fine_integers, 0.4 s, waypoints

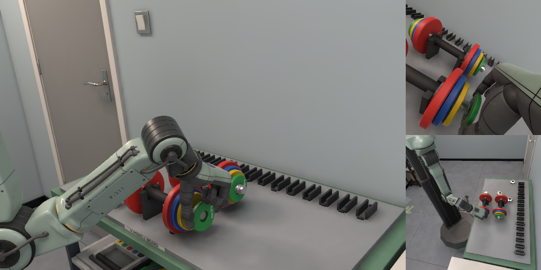R 484 89 90, -8 11 -99, 81 58 0, 41, tips 19 15 149, 18 96 150, 8 54 76, -13 52 67. Base. Camera 387 -696 554, 13 93 -33, 98 -17 -8
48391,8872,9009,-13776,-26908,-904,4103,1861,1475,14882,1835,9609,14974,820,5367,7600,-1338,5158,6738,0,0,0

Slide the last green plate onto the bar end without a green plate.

46958,11000,9034,-13775,-26907,-908,2582,2151,5682,13881,2477,5226,13792,824,5290,7664,-1334,5076,6791,4,0,-3
